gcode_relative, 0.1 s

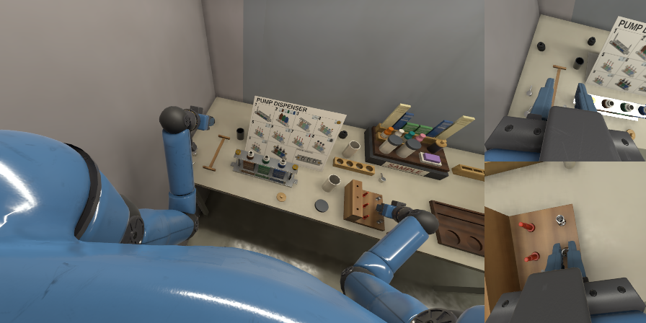R 527 -487 847, 49 -1 -87, 0 -100 0, 12. L 543 313 1122, 71 2 -71, 4 -100 0, 38. Base. Head 18 58. Camera 95 21 1653, 50 16 -85, 31 -95 0

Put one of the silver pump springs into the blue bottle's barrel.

T1 G91 G1 X-0.1 Y0.0 Z10.5 A0.0 B0.0 C0.0 S8.9
